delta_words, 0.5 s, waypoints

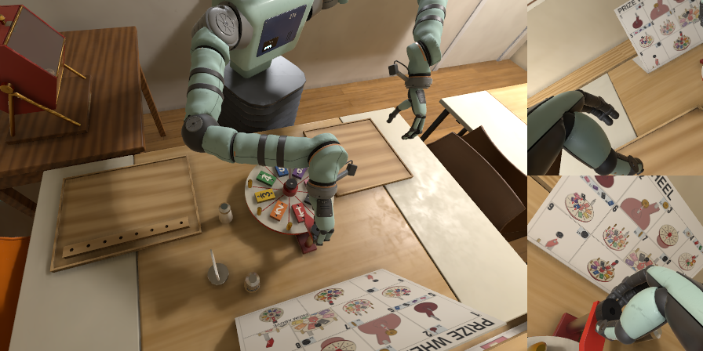R 172 576 226, 1 100 1, 5 1 -100, 24, tips 12 20 104, 18 57 105, 3 57 105. L 434 514 527, -27 96 -12, -40 1 92, 57, tips 13 -4 104, 18 -74 105, 4 -74 105. Base. Camera 706, 5 83 55, 100 -7 0

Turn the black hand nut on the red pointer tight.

R right 1 near 1 tipnear 1 cw 30 tipleft 1 close 14t503516496i499488496m500495499 L right 0 open 1t500500500i500500500m500500500 B500500500
